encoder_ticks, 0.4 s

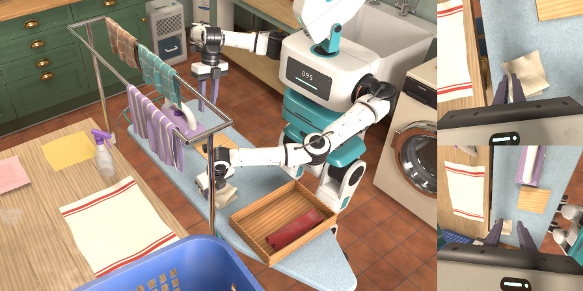R joints 96 51 -67 112 -83 103 156, 447 -202 1132, 22 12 -97, -97 8 -21, 39. L joints 77 0 -77 41 -92 80 123, 582 -31 898, -6 -31 -95, -100 9 4, 11. Torso joints 398. Base. Camera 1276 843 2102, -49 -58 -66, -76 65 -1
3144,2627,1289,3318,1099,3215,3823,39,2925,2050,1174,2509,1002,2961,3443,11,398,0,0,2048

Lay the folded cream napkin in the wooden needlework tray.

3144,2627,1290,3318,1099,3215,3823,39,2931,2055,1175,2522,1003,2966,3452,9,398,0,0,2048
